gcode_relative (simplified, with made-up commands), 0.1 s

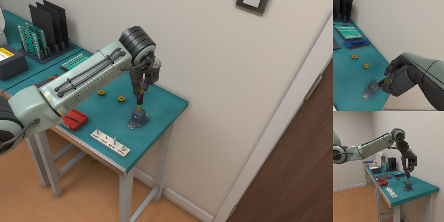R 615 -298 150, 0 -1 -100, 100 2 0, 24, tips 20 34 149, 31 78 150, 8 78 150, -13 48 80. Camera -31 -483 702, 72 10 -69, 25 -96 13

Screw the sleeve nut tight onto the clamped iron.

G91 G1 X-0.1 Y-0.3 Z0.0 A0.0 B-0.1 C8.5 S24.1
